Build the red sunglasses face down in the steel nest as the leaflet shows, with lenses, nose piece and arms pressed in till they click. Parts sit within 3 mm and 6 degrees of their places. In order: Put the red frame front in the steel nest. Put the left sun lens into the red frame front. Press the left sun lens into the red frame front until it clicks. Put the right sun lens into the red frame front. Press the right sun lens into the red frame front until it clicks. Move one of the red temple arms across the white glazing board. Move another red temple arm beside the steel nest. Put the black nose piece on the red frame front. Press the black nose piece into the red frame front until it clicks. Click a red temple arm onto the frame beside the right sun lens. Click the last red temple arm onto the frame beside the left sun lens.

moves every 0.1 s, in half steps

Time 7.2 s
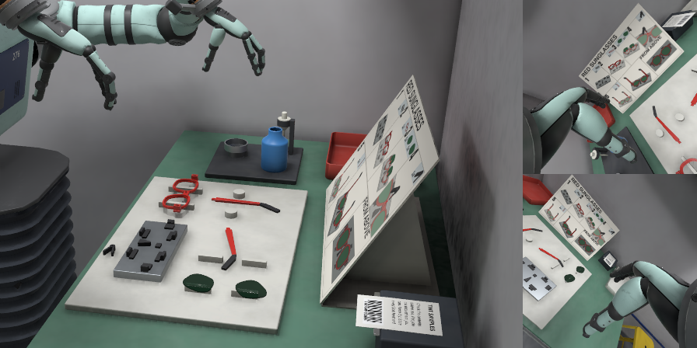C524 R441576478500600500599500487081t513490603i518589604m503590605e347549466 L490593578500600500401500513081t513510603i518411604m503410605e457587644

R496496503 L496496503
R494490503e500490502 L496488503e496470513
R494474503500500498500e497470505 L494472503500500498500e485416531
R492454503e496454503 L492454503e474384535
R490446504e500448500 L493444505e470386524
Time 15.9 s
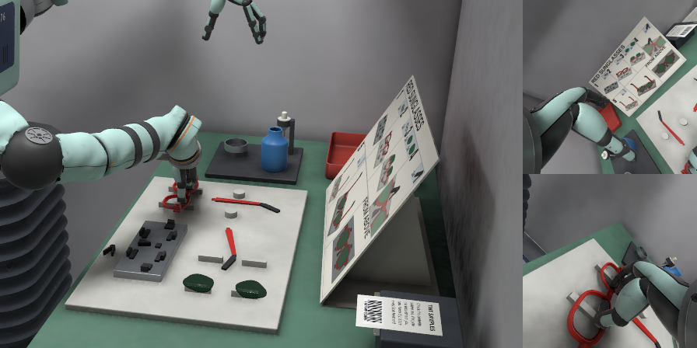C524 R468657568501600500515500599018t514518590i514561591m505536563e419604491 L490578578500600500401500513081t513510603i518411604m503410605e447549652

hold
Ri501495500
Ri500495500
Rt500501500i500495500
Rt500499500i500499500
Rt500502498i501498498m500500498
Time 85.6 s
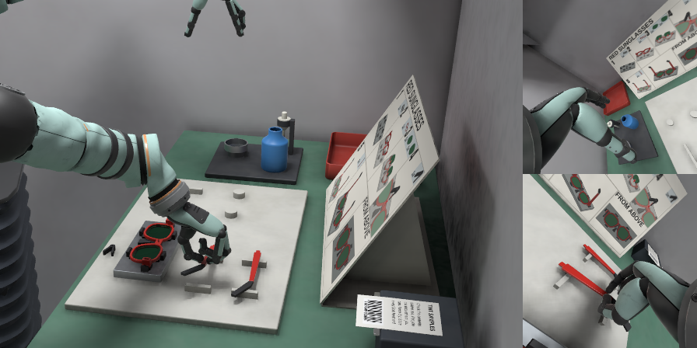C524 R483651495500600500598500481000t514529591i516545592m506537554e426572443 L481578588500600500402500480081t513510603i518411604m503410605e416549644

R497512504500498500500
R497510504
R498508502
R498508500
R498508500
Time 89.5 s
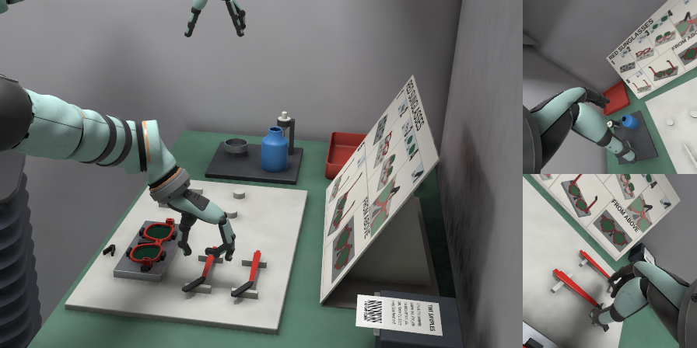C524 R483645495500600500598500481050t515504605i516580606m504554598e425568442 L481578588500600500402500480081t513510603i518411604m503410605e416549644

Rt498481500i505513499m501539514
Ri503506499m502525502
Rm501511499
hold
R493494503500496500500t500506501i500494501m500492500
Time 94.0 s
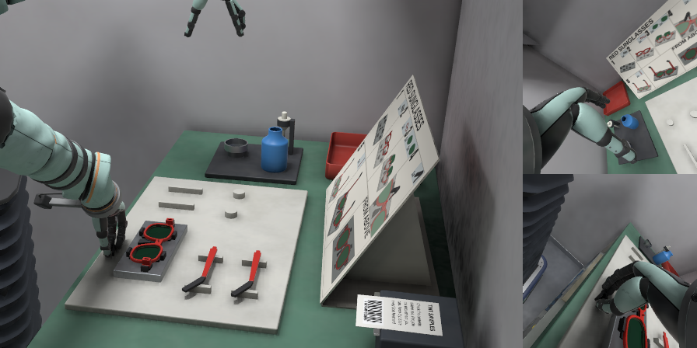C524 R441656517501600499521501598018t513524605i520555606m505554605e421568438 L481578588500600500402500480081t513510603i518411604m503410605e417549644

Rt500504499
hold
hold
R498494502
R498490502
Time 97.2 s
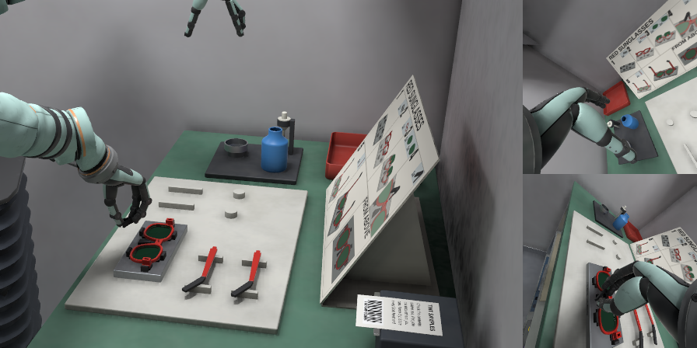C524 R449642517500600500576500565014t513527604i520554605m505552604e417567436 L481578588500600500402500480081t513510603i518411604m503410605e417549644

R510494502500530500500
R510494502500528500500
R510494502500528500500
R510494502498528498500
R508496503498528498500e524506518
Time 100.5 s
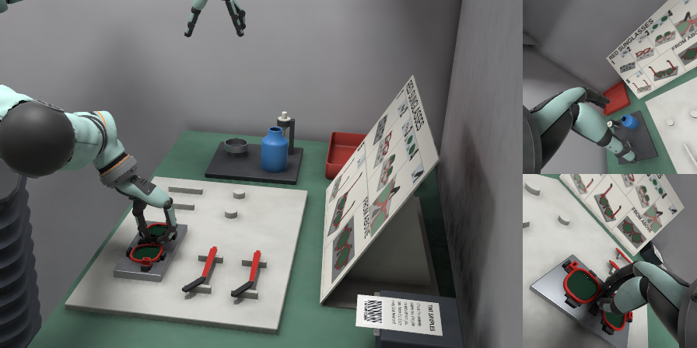C524 R460650517499600500597500478014t513527604i520554605m505552604e434580452 L481578588500600500402500480081t513510603i518411604m503410605e416549644

R498498500
hold
hold
hold
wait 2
Rt500501499i500499500
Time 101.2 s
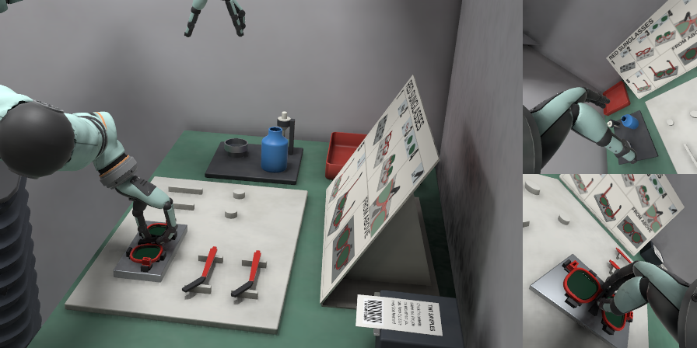C524 R460650517500600500597500477014t513527604i520554605m505552604e434580452 L481578588500600500402500480081t513510603i518411604m503410605e416549644

Rt500497500i500503500m500504500
Rt500492501i500506501m500508501
Rt500491501i500507501m500509501
Rt500491500i500505500
Rt500495500m500505501
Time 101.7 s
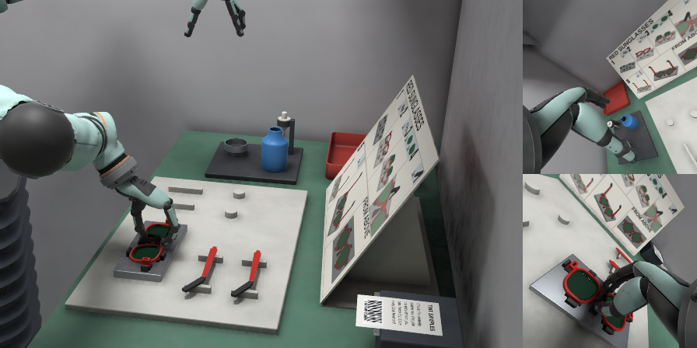C524 R460650517500600500597500477029t513519605i520560606m505560605e434580452 L481578588500600500402500480081t513510603i518411604m503410605e416549644

Rt500498500m500502500
hold
R498494502t500501500
R498488502e504488503
R500478500
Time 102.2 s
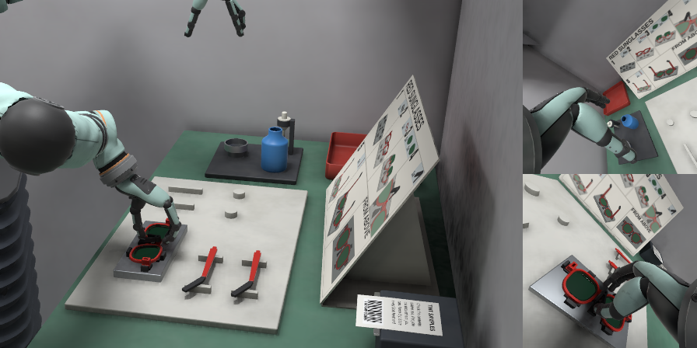C524 R460649517500600500597500477032t513517605i520561605m505562605e434579452 L481578588500600500402500480081t513510603i518411604m503410605e416549644

R502470498
R503468496
R505470497
R504480499
R500490500
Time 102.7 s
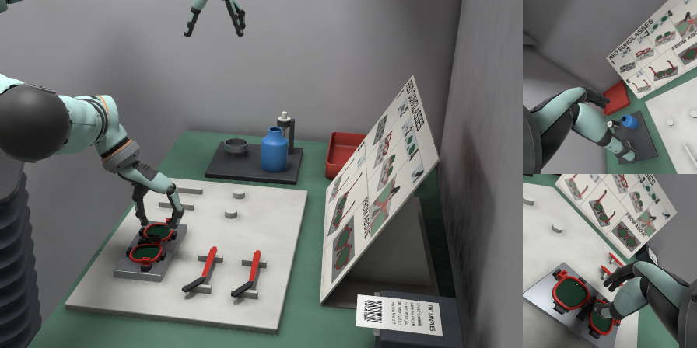C524 R461643516500600500597500478032t513517605i520561605m505562605e433574451 L481578588500600500402500480081t513510603i518411604m503410605e416549644

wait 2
Ri500501500
Rt513505500i501510501m500503501
Rt534522494i502527498m500517503
Rt543540481i502546486m499546496
Rt531552467i501545479m498558483
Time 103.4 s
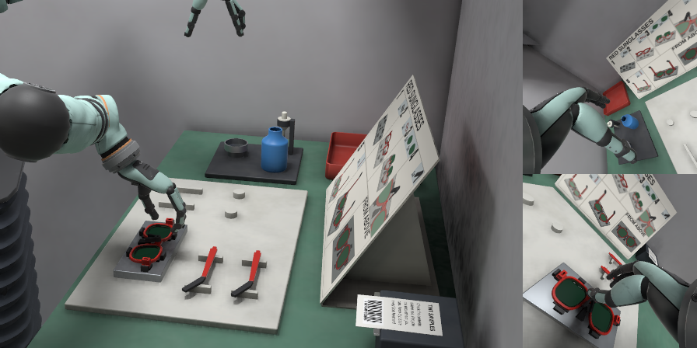C524 R461643516500600500597500477037t544534600i522587603m506581609e433574451 L481578588500600500402500480081t513510603i518411604m503410605e416549644

Rt505552462i500529482m498546479
Rt491536473m499524483
Rt491516488i500506495m500505496
Rt494502500i497494506m500493506
Rt496489509i492469520m499460518
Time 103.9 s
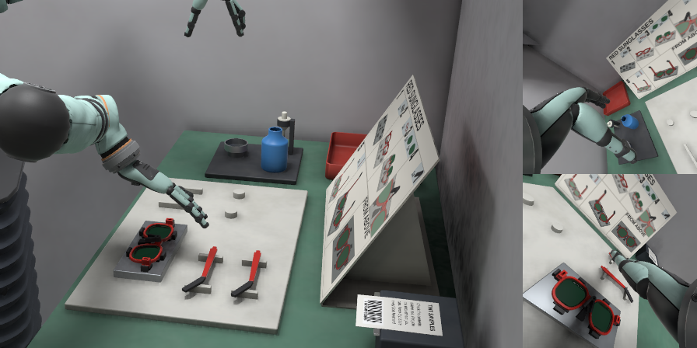C524 R461643516500600500597500477024t551585564i522617586m504624591e433574451 L481578588500600500402500480081t513510603i518411604m503410605e416549644

Rt490477511i493441523m500424502
Rt480466507i496434512m501423470
Rt474463497i499454502m502451460
Rt479474494i500475496m501484472
Rt487484495i500496499
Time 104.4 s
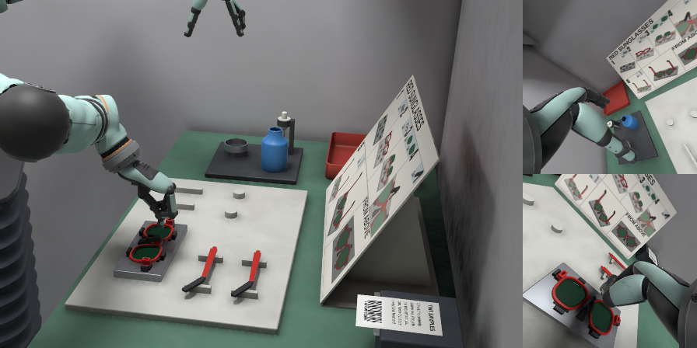C524 R461643516500600500597500477000t525544571i514542605m505537568e433574451 L481578588500600500402500480081t513510603i518411604m503410605e416549644

Rt493493498i500499500m500499495
Rt496498498i500499500m500500495
R498502500t499499499i500498499
R498508500500500498500t499500498
R498514502
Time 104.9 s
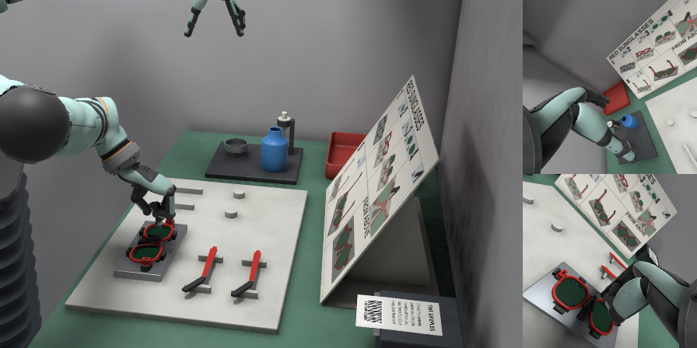C524 R461644516500600500597500477000t518537569i515539604m505537562e433575450 L481578588500600500402500480081t513510603i518411604m503410605e416549644

R498518502
R496516501
R496512501
R498508500
R498506500
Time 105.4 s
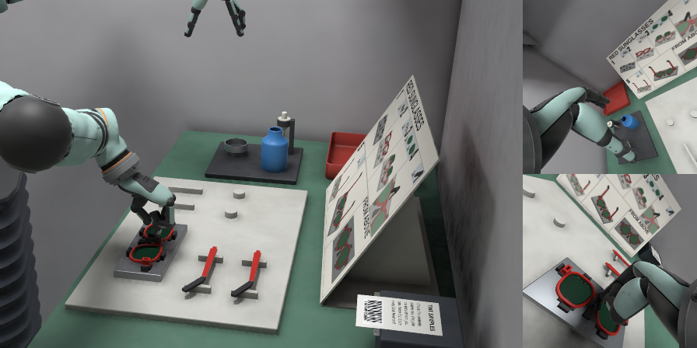C524 R461648516500600500597500478000t518537568i515538604m505537562e433578451 L481578588500600500402500480081t513510603i518411604m503410605e416549644

R498510500i500502501
R498514500
R496516499
R496516499i499503501
Ri499504501
hold
Ri499507502
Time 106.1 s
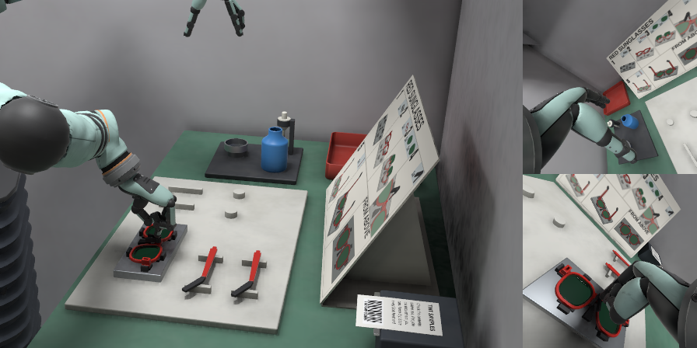C524 R462649516501600500597499478000t518537568i515536603m505537562e433579451 L481578588500600500402500480081t513510603i518411604m503410605e417549644

hold
Ri498509503
R496510499
R496506499i498509503
R496496499
R496486499
R498470500i499506502
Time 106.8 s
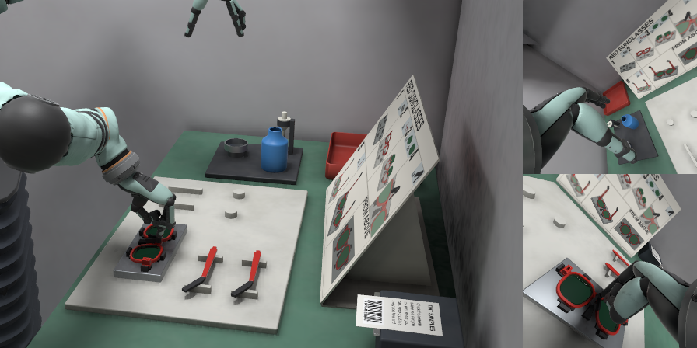C524 R462647516500600500597500478000t518537567i514544606m505537562e433578451 L481578588500600500402500480081t513510603i518411604m503410605e416549644

R496460499i500498500
R496464501i501496499
R498472502i501496499
R498484502
hold
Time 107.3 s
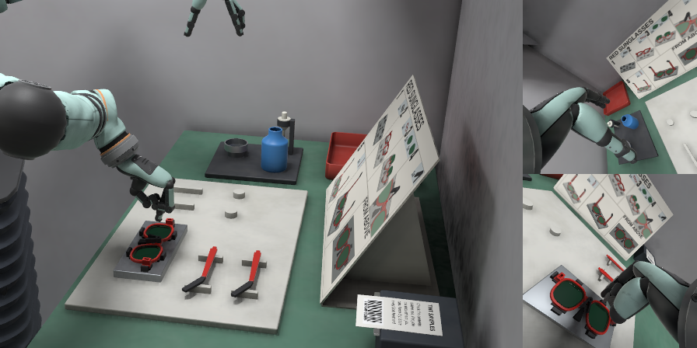C524 R461640516501600500597499478000t518537567i514542605m505537562e433573450 L481578588500600500402500480081t513510603i518411604m503410605e416549644

Ri500499500
hold
hold
hold
Rt500500507i499507502
Rt499492525i498523504
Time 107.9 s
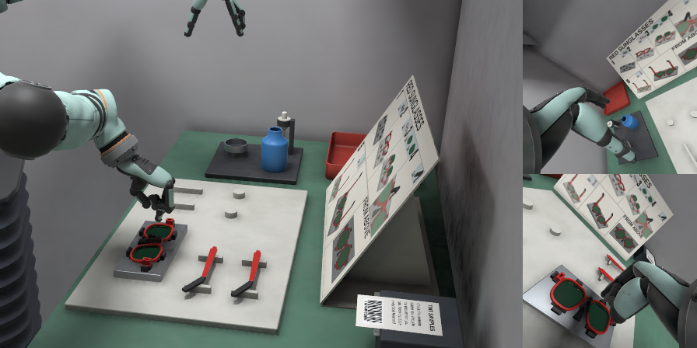C524 R461640516500600500597500477000t518538569i514542605m505537562e433573450 L481578588500600500402500480081t513510603i518411604m503410605e416549644

Rt496472536i498538501
Rt495457529i499540497
Rt497461514i500529496
Rt498474501
hold
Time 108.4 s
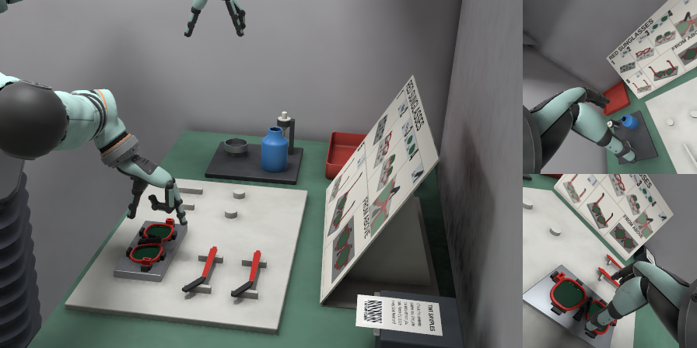C524 R461640516500600500597500477057t513493604i513587604m505537562e433573450 L481578588500600500402500480081t513510603i518411604m503410605e416549644

hold
hold
Rt500499500
R500496500502500500500t500507501i500493501
R507494495506498499500t500513501i500488501
R514494488515498496500i500485501
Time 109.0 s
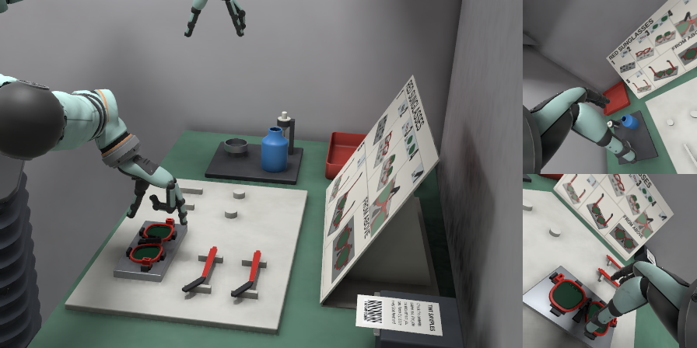C524 R462640515500600502598500478053t512494604i513582605m505537562e431573448 L481578588500600500402500480081t513510603i518411604m503410605e416549644

R526492476525498494500t501509500i500487500
R538494465533496493500t501505499i500487500
R551498455544494491500t500503498i500488500
R561504449552492490500t500508499i500488500
R558512450550492490500t500511500i500490500
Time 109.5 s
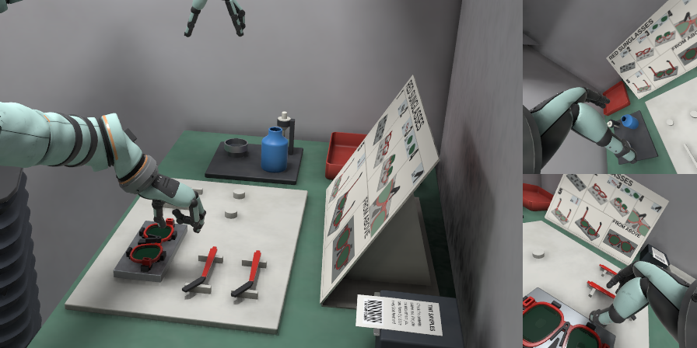C524 R473640508505595531598501481032t513506604i513564605m505537562e416570434 L481578588500600500402500480081t513510603i518411604m503410605e416549644

R549520457544494491500t500512500i500495500
R535522469533496493500t500511500i500496500
R524522477523496495500t500504500i500499500
R512516490512498498500i500495499m500500499
R503510496t500501500i500499500m500500501
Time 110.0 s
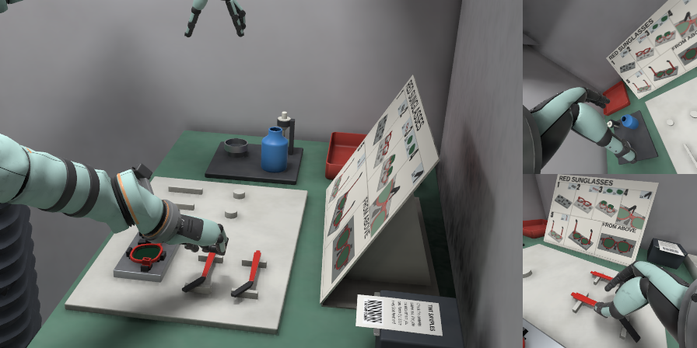C524 R484646499508580560599500487015t513519604i513556605m505537562e411574431 L481578588500600500402500480081t513510603i518411604m503410605e416549644

Rt500504500m500500501
R498498502t500502500i500499500
Rt500503499i500497499m500500498
Rt500501500i500499500m501500500
Rt500503500i500498500m500500499
Ri500499500m500500498
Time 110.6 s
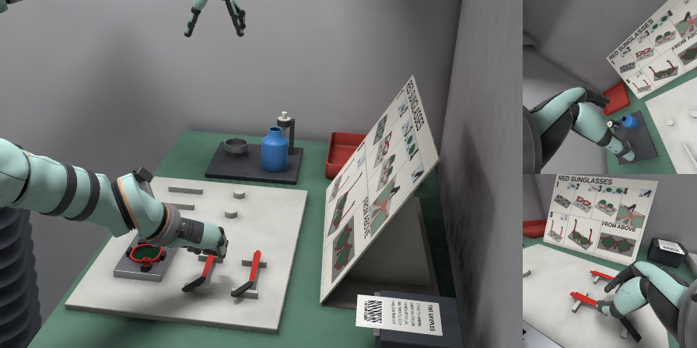C524 R484647499508579560599500487010t513522604i513553605m505537562e411575431 L481578588500600500402500480081t513510603i518411604m503410605e416549644

Rt500501500i500502500m500500501
hold
R498498502
R496504501502500500500
R496512501
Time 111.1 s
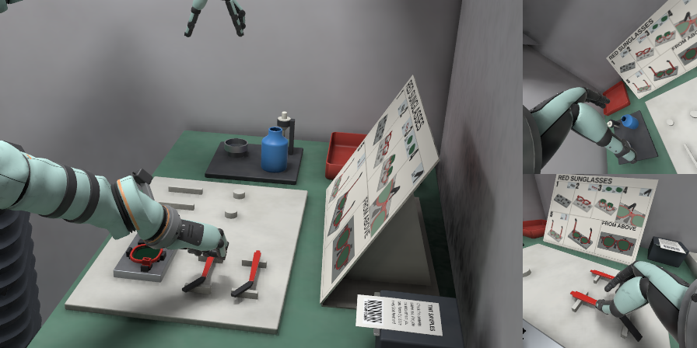C524 R484647499508579561599500487010t513523604i513555605m505537563e411576431 L481578588500600500402500480081t513510603i518411604m503410605e416549644

R496520501
R498522502
R498520502
R498514502500500498500
R496510501e504510503
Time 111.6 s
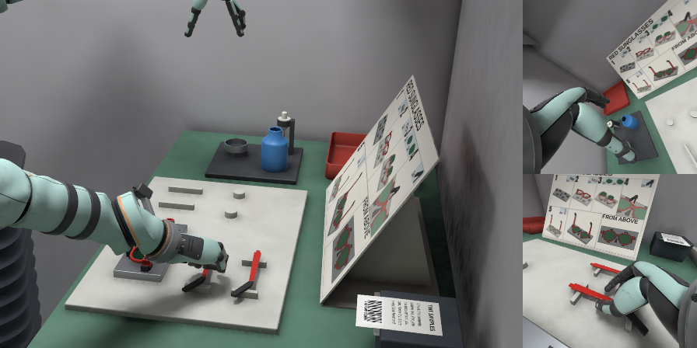C524 R484654499508579561599500487010t513523604i513555605m505537563e411581432 L481578588500600500402500480081t513510603i518411604m503410605e416549644

R496506501
hold
hold
Rt499502500i499498500
Rt500504500i500496500
Rt500504500
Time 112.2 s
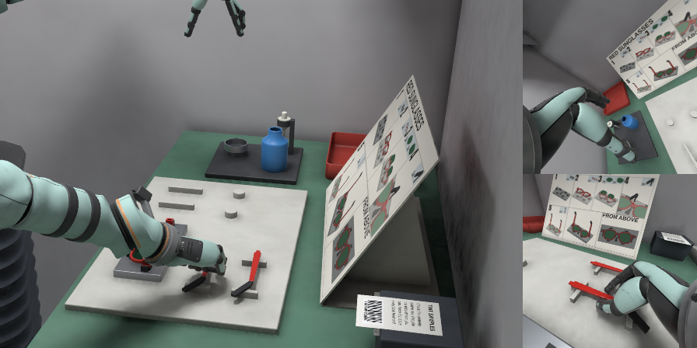C524 R484654499508579561599500487007t513526604i513553605m506537563e411581432 L481578588500600500402500480081t513510603i518411604m503410605e416549644

Rt500504500i501496500
Rt499504500i500496500
Ri500496500
Rt500504500i500496500
Rt501500500i500498500
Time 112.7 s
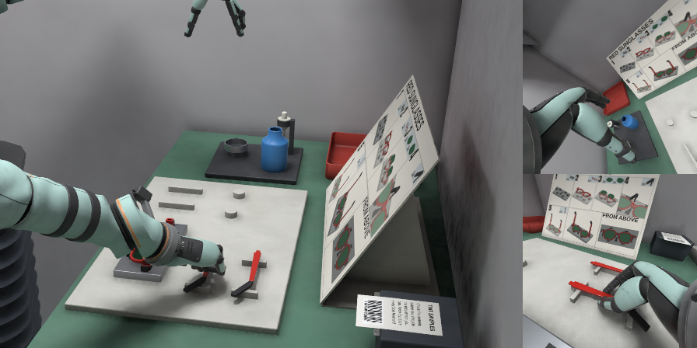C524 R484654499508579561599500487001t512529605i513549606m505537563e411581432 L481578588500600500402500480081t513510603i518411604m503410605e416549644

Rt501504498i501496498m500500499
Rt501508497i502492497m500500497
Ri501493497
Rm500500497
Rm500500497
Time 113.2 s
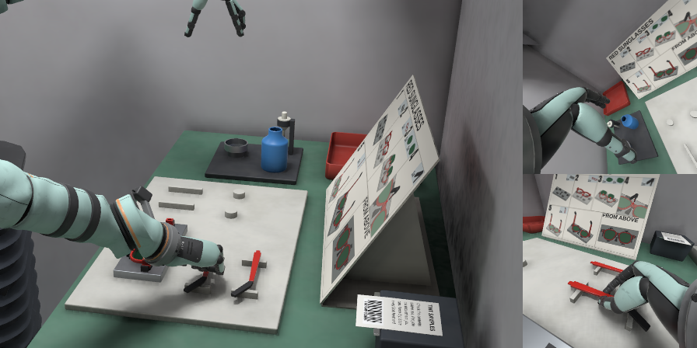C524 R484654499508579561599500487000t513530604i513547605m506537559e411581432 L481578588500600500402500480081t513510603i518411604m503410605e416549644

hold
Rm500500497
hold
R498494500
R498490500m500500498
R498480502
R498472502
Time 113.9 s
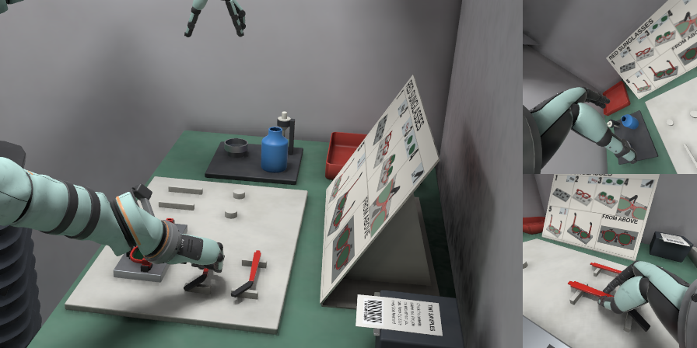C524 R484653499508579561599500487000t513530604i514547605m506537555e411580432 L481578588500600500402500480081t513510603i518411604m503410605e416549644

R496464501m500500498
R496460501
R498466502
R498474502
hold
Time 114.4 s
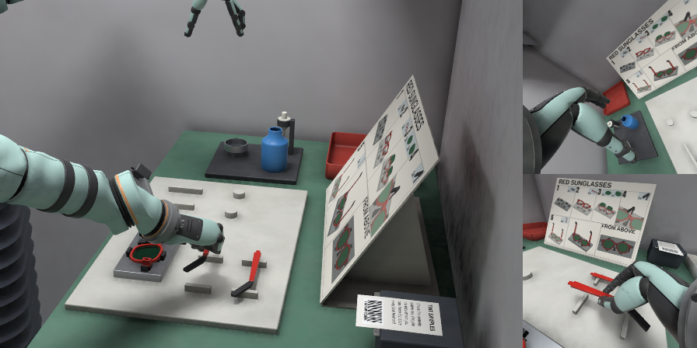C524 R484644499509579561599500487000t513530604i514547605m506537553e410573431 L481578588500600500402500480081t513510603i518411604m503410605e416549644

hold
R498496502
hold
hold
R495492503496500501500
R493488503490500500500
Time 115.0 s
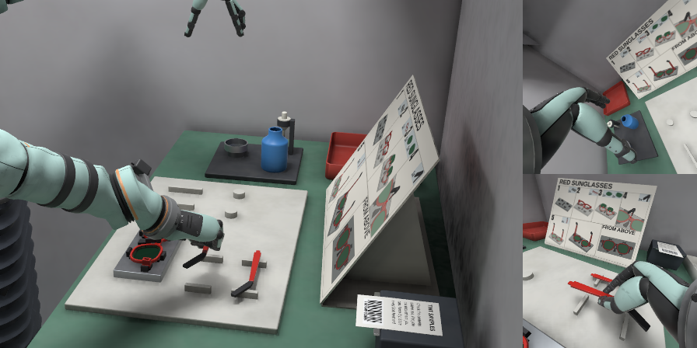C524 R483643499508580559599500487000t513530604i514547605m506537553e411572431 L481578588500600500402500480081t513510603i518411604m503410605e416549644

R490482502484500502500
R483476503477500503500
R481472505469502503500
R479468507465502505500
R479468507463500504500
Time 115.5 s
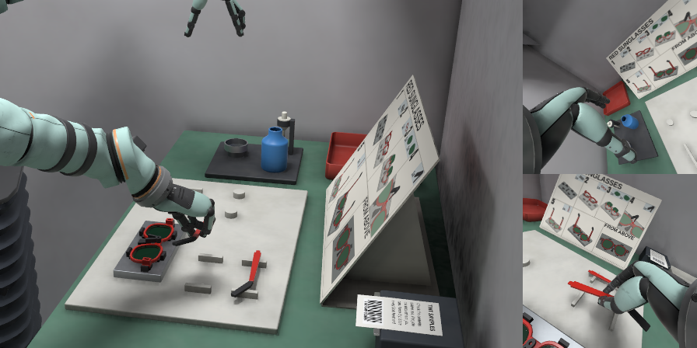C524 R479637499506593537599499486000t513530604i514547605m506537553e412565433 L481578588500600500402500480081t513510603i518411604m503410605e416549644

R477470507463500504500
R479470507463500504500
R479472507463500504500
R479474507461500504500e536488528 Le502502500
R481478507461500504500
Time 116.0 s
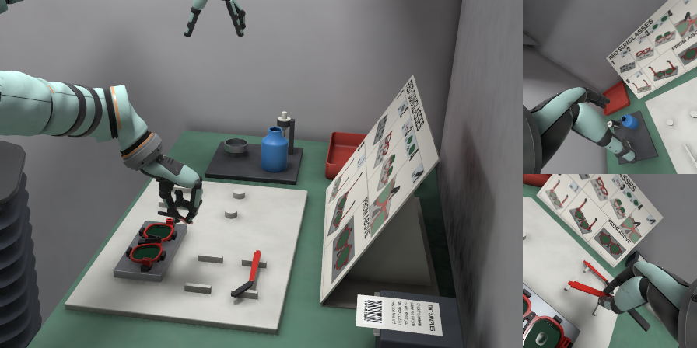C524 R474631499503600506599498486000t513530604i514547605m506537553e418562437 L481578588500600500402500480081t513510603i518411604m503410605e416549644

R480480509463502504500
R478482509463502504500
R479484507463500504500
R481488507463500504500
R481492507461502504500
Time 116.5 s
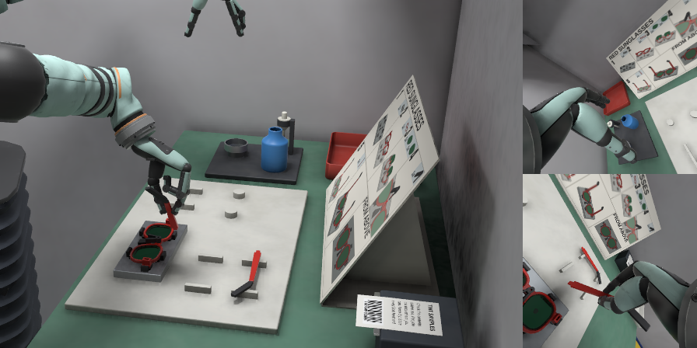C524 R468627499498595468599497486000t513530604i514547605m506537553e428561446 L481578588500600500402500480081t513510603i518411604m503410605e416549644

R480492509461502504500
R478494509463502504500
R479498507463502504500
R479500507463502504500
R479502507463502504500
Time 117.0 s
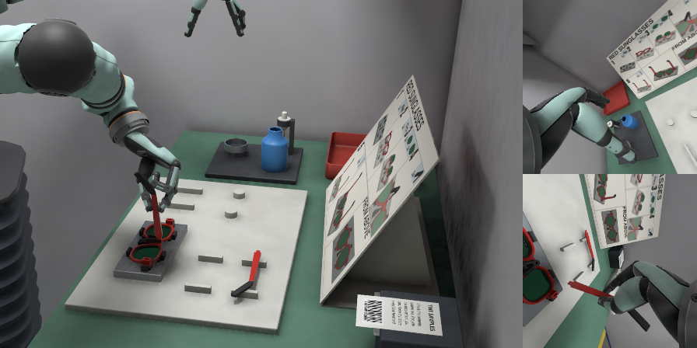C524 R463627500494578437599497486000t513530604i514547605m506537553e439558463 L481578588500600500402500480081t513510603i518411604m503410605e416549644

R481504507465502505500e532470584
R483506507469500503500e525468585
R485508506475500502500e519484576
R488514502484502502500e513500557
R494514501492502501500e508504538
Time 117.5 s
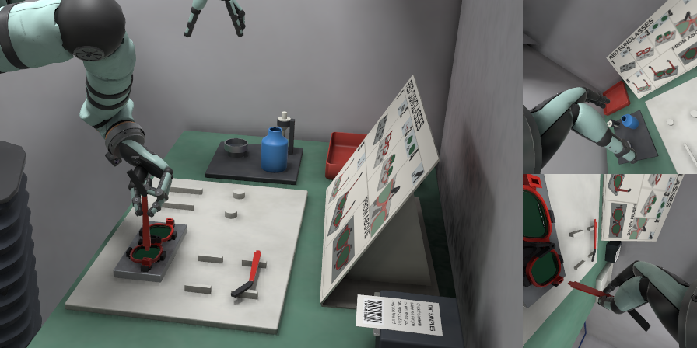C524 R459630500492561421599496486000t513530604i514547605m506537553e446552483 L481578588500600500402500480081t513510603i518411604m503410605e416549644

R496514499496500501500e505508519
R498508500e503506507
R496506501
hold
hold
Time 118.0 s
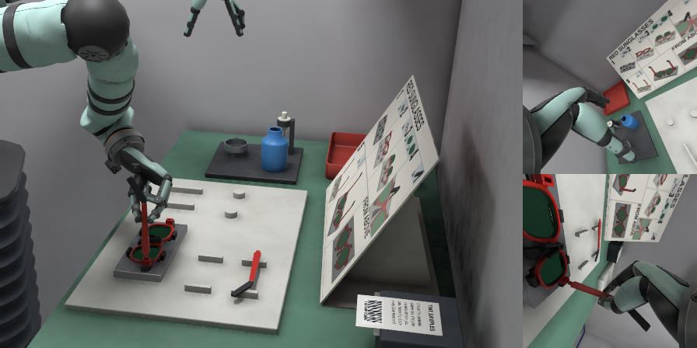C524 R459632500491560420599496486000t513530604i514547605m506537553e446553486 L481578588500600500402500480081t513510603i518411604m503410605e416548644

hold
hold
hold
hold
hold
R498498500
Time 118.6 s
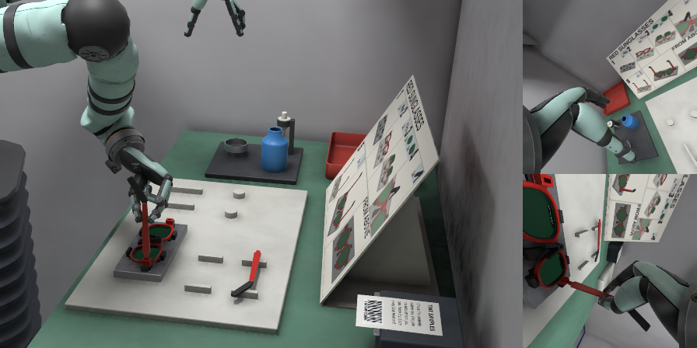C524 R459632500491560420599496487000t513530604i514547605m506537553e446553486 L481578588500600500402500480081t513510603i518411604m503410605e416548644

R498500498502500498500
R498504498
R496504499
R496504499
R498504500
